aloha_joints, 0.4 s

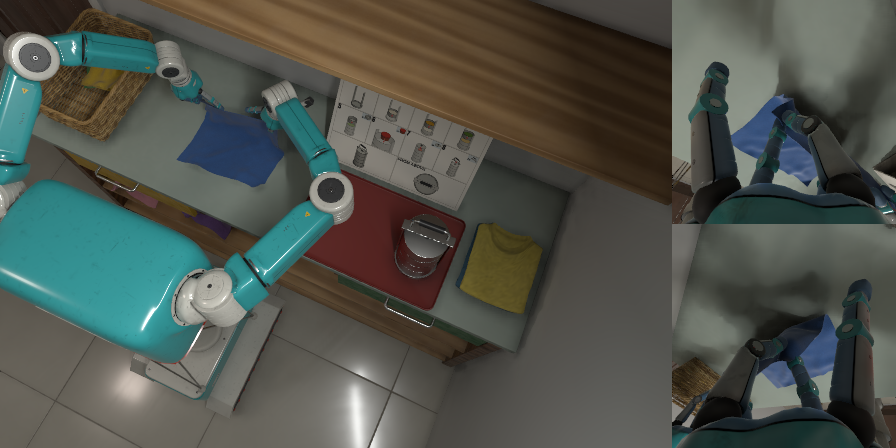R joints 86 46 -74 83 93 -70 -126, 566 -122 112, 17 27 -95, -98 1 -17, 0, tips 0 -4 123, 83 0 119, 0 3 123, -83 0 119. L joints 121 32 -127 82 -52 50 52, 551 117 110, 16 0 -99, 99 0 16, 0, tips 0 7 125, 76 0 122, 0 -4 127, -76 0 122. Torso joints 379. Base. Camera -44 -583 1330, 31 14 -94, 40 -92 0
[2.118, 0.553, -2.217, 1.427, -0.912, 0.870, 0.899, 0.00, 0.000, 0.007, 0.125, 0.076, 0.000, 0.122, 0.000, -0.004, 0.127, -0.076, 0.000, 0.122, 1.500, 0.795, -1.288, 1.454, 1.628, -1.214, -2.203, 0.00, 0.000, -0.004, 0.123, 0.083, 0.000, 0.119, 0.000, 0.003, 0.123, -0.083, 0.000, 0.119, 0.379, 0.000, 0.000, 0.000]

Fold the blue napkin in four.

[2.191, 0.570, -2.266, 1.589, -0.949, 0.774, 1.005, 0.00, 0.000, -0.025, 0.099, 0.076, 0.000, 0.122, 0.000, 0.042, 0.086, -0.076, 0.000, 0.122, 1.502, 0.861, -1.312, 1.624, 1.578, -1.192, -2.075, 0.00, 0.000, 0.022, 0.102, 0.085, 0.000, 0.117, 0.000, -0.032, 0.088, -0.085, 0.000, 0.117, 0.382, 0.000, 0.000, 0.000]
